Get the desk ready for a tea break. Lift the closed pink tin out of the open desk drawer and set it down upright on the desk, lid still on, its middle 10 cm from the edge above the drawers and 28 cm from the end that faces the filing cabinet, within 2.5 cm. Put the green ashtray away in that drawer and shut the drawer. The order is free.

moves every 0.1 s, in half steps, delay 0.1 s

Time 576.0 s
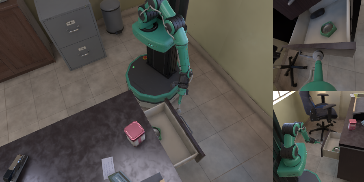C557 R544787381475568431443547567040e539672459

R397496450507510521500
R397496450507512521500
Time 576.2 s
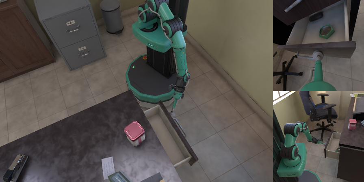C557 R533788376467567434442541570040e535673455

R397494450507510521500
R397496452505510524500
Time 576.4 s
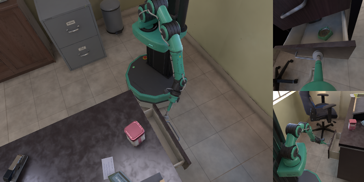C557 R522788370459566437442534574040e532675451

R402494455505510522500
R412496458506508519500
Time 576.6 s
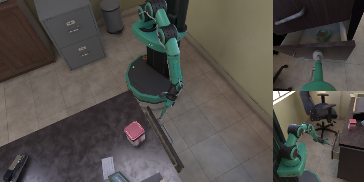C557 R512788365451563440442527577040e528679447

R429494467504506511500
R449496476500504506500
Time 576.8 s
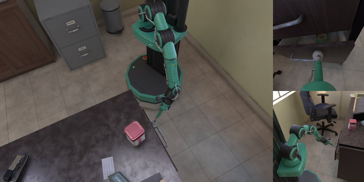C557 R504788362446562443442523578040e527680446

R464496484
R473496487
